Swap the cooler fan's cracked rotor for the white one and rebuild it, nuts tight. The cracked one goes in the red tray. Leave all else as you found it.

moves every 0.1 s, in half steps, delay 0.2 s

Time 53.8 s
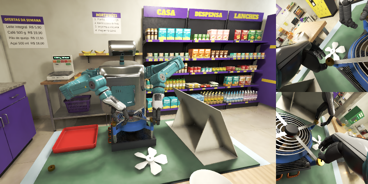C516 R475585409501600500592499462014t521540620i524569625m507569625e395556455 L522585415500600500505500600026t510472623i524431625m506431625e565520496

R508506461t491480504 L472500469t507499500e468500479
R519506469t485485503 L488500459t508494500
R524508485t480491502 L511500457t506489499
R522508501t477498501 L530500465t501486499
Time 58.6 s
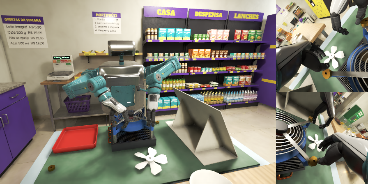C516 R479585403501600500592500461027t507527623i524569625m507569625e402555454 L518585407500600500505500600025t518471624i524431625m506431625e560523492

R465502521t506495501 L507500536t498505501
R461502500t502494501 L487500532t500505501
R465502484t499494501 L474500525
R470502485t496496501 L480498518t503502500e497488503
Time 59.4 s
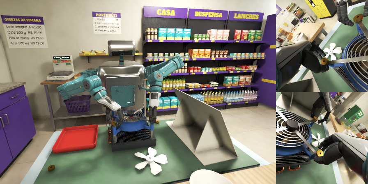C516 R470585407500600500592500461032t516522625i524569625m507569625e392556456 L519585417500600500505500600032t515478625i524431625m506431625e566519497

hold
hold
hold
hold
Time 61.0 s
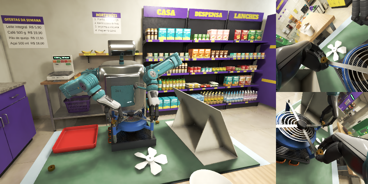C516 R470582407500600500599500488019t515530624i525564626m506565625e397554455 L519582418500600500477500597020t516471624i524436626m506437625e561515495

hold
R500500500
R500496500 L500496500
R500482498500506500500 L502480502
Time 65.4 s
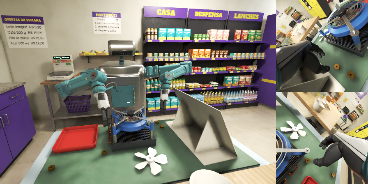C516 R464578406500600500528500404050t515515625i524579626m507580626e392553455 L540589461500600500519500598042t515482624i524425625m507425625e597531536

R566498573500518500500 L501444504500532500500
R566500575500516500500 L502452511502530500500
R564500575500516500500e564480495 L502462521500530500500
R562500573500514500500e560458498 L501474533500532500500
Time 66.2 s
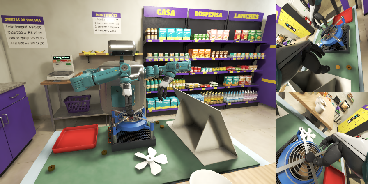C516 R489576435500600500506500400050t515514625i524579626m507580626e416544454 L541573471500600499561500579042t515482624i524425625m507425625e599533547

R502516502e500492500 L500500518
Re498498500 L501500506
hold
R500500500
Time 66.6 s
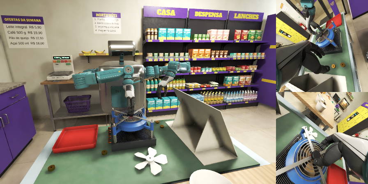C516 R490579437499600500504500400050t515514625i524579626m507580626e417541454 L541573476500600500568500573042t515482624i524425625m507425625e600535551

hold
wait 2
R500512500t500505500i500495500m500494500e496492501
R500524500e496490501
R500528500t500505500i500494500m500494500e496498499
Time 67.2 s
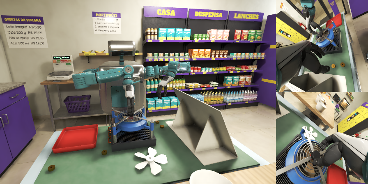C516 R490580437499600500504500400047t516515625i524578626m507578626e416541454 L542573476500600500568500573042t515482624i524425625m507425625e600535551

R500526500t500504500i500494500m500494500
R498514498t500504500i500494500m500494500
Rt499504500i500494500m500494500
R500500500t499500500i500494500m500494500
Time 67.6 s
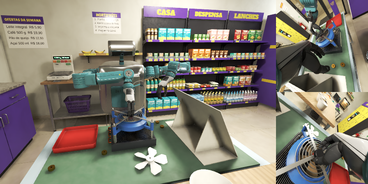C516 R490585437499600500504500400034t516520625i524570626m507570626e416541454 L542573476500600500568500573042t515482624i524425625m507425625e600535551

Ri500494499m500499499
R500502500t500507499i499497499m499496498
Rt501519496i499494498m499492497
Rt502523495i499493498m499490497
Ri499492498
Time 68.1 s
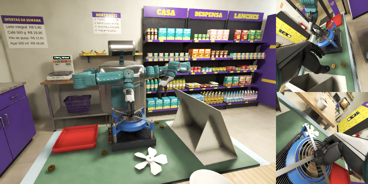C516 R490585437499600500504500400030t515521625i524565625m506568626e416541454 L542573476500600500568500573042t515482624i524425625m507425625e600535551

R500496500
R500474498t502522494i498491497m500489496
R498450498t501520494m500490496
R491452492t501520495
R482468480500498500500t502522494i499490497m500488496
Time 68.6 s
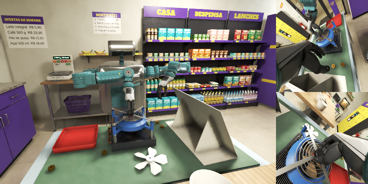C516 R490580436500600500504500400029t515522624i524566625m506568626e416539454 L542573476500600500568500573042t515482624i524425625m507425625e600535551

R466486458t502525493i499489497m500487495
R451496441500498500500t502528492i498488497m499486495
R440500428500496500500e436502501
R433500420500496500500i498488496e432500504
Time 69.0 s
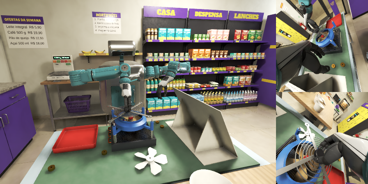C516 R483576428499600500505500400029t515522624i524565625m507568626e409538454 L542573476500600500568500573042t515482624i524425625m507425625e600535551

R430500417500496500500i498487496
R430500416500496500500
R432498416500496500500
R430498417498496500500
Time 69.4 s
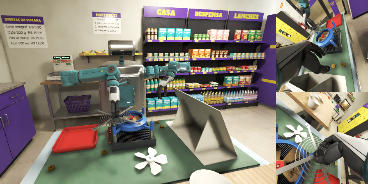C516 R469576411499600501509501400029t515523625i523565625m506568626e396539454 L542573476500600500568500573042t515482624i524425625m507425625e600535551

R430500417498496500500
R432502416500496500500
R432504416500496500500e487502503
R433512420498494500500e492504500
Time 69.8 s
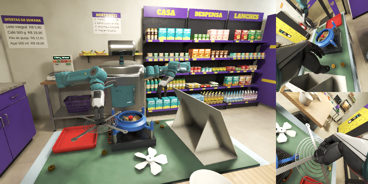C516 R454576392500600501512501401029t515522625i523565625m506567626e390540456 L541573476500600500568500573042t515482624i524425625m507425625e600535551

R439532430498494500500e496516501
R451558441498496500500e502528498
R470582461498496500500e500540500
R484600480500494500500e498548502
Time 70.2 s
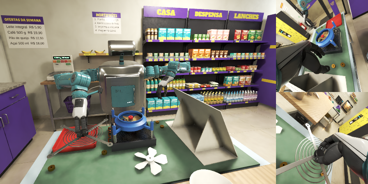C516 R441583377500600501516501401029t515522625i523565625m506567626e389543456 L541573476500600500568500573042t515482624i524425625m507425625e600534551

R493608492e499550504
R500606500498496500500e501548504
R502598502498496500500
R502584502
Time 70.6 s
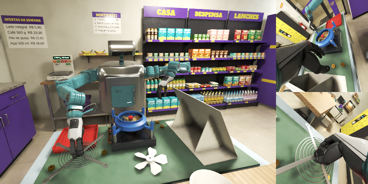C516 R439605374500600501519501402029t515522625i523565625m506567626e390554456 L541573476500600500568500573042t515482624i524425625m507425625e600535551

R502564500500498500500
R502542500t501527492
R500522500
hold
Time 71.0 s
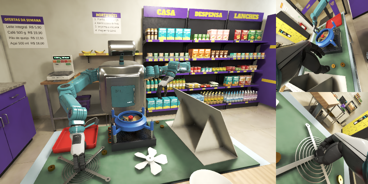C516 R439620374500600500521500402029t515522625i523565625m506567626e392561457 L542573476500600500568500573042t515482624i524425625m507425625e600535551

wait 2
Rt500514497i499494498m500493498
R500506500t501500500i500500501m500499500
R500504500t500499500i500501500m500501500
R500498502t500499500i500502500m500502500
R500470502t500499500i500502500m500502500
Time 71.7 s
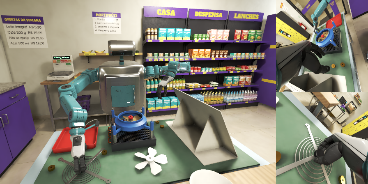C516 R439621374500600500521500402032t515520625i523566626m506568626e392561457 L542573476500600500568500573042t515482624i524425625m507425625e600535551

R500434500t500498500i500502500m500502500
R498406500500502500500t500493500i500510500m500508500
R500394500502504500500t500489499i500515499m500513499e493446494
R502388500502504500500t500486499i500517499m501516499e497442495
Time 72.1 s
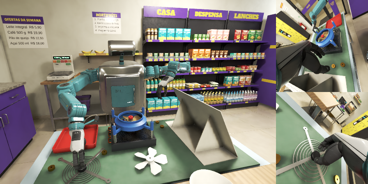C516 R439609374500600500520500402039t515517625i524571626m506573626e390556456 L541573476500600500568500573042t515482624i524425625m507425625e600535551

R505390505502504500500t500485500i500517500m501517500e503446497
R516398520500506500500t500484500i500516500m500516500e500452500
R533412538500506500500t500490500i500511500m500511500e500456500
R549440559502506500500
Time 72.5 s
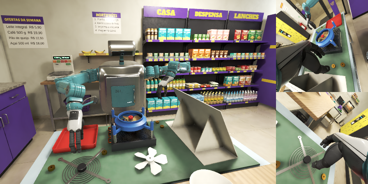C516 R441585376500600500517500401080t515499625i524594626m506594626e389545456 L541573476500600500568500573042t515482624i524425625m507425625e600534551

R562466575502506500500
R566484582502504500500
R570494584502504500500
R572500585502504500500
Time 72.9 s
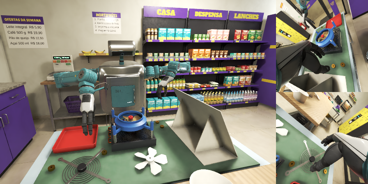C516 R452576391500600501513501401090t515494624i524599625m506599626e389540456 L541573476500600500568500573042t515482624i524425625m507425625e600535551

R571500587502504500500e530488494
R569500586502504498500e538484494
R569500586502504498500
R570500584502504500500
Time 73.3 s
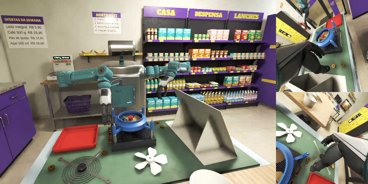C516 R467576410500600501509501400090t515494624i524599625m506599626e395538455 L542573476500600500568500573042t515482624i524425625m507425625e600535551

R570500584502504500500
R568500582502504500500
R563502577502504500500
R550510562502504500500
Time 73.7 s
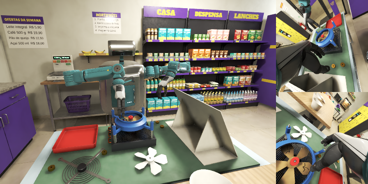C516 R482576428500600502506502400090t515494624i524599625m506599626e407537454 L542573476500600500568500573042t515482624i524425625m507425625e600535551

R535522544e538502502
R518534522
R505538507500502500500
R500526500
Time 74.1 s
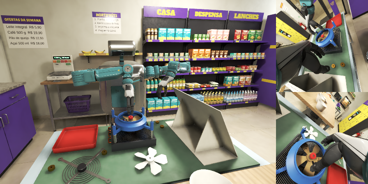C516 R490580438500600503504503400090t515494624i524599625m506599626e416538454 L542573476500600500568500573042t515482624i524425625m507425625e600535551

R500510500
hold
hold
hold
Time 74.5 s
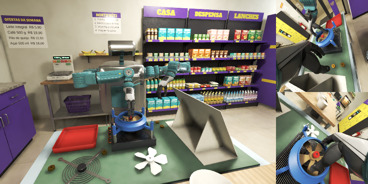C516 R490584438500600503503503400090t515494624i524599625m506599626e416540454 L542573476500600500568500573042t515482624i524425625m507425625e600535551

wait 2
R500516498
R500532498500498500500
R500536500
R500530500
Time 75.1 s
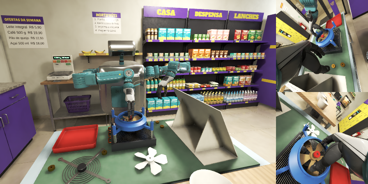C516 R490587438500600503504503400090t515494624i524599625m506599626e416542454 L542573476500600500568500573042t515482624i524425625m507425625e600535551

R498518500
hold
hold
hold
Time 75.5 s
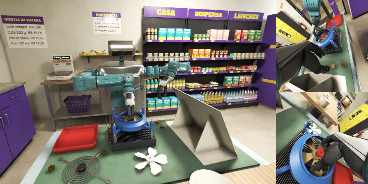C516 R490591438500600503504503400090t515494624i524599625m506599626e416544454 L542573476500600500568500573042t515482624i524425625m507425625e600535551

Rt498488497i498513496m498515498
Rt497479493i499518494m498518497
Rt498481492i500516493m498515497
Rt498483492i500509496m498515496
R500500500t498480490i501514492m498520493
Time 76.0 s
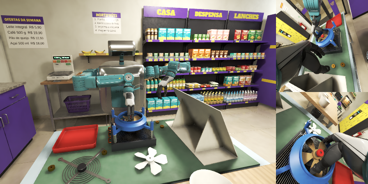C516 R490591438500600503504503400096t514488623i522612621m505609625e416544454 L542573476500600500568500573042t515482624i524425625m507425625e600535551

Rt498478488i501515491m497520492
Rt499478488i502517489m497520492
Rt499476488i503516490m497520492
Rt500474486i504512493
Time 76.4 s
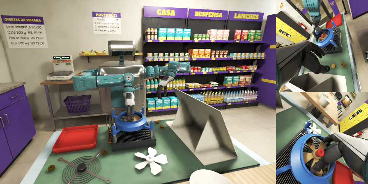C516 R490591438500600503504503400096t513491624i521615619m504613625e416544454 L542573476500600500568500573042t515482624i524425625m507425625e600535551

hold
hold
R500486498
R502470500500500500500
R502450500
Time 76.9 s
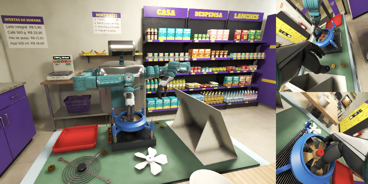C516 R490591438500600503504503400096t513492624i522616619m504614625e416544454 L542573476500600500568500573042t515482624i524425625m507425625e600535551

R502438498e503462503 L500500500
R502434500e501452504
R502434500e500440508
R502440500e498442510
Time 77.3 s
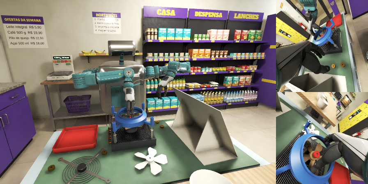C516 R490581438500600503503503400096t513491624i523616619m503615625e416537454 L541573476500600500568500573042t515482624i524425625m507425625e600535551

R500450502e498452510
R500470502
hold
R500498498
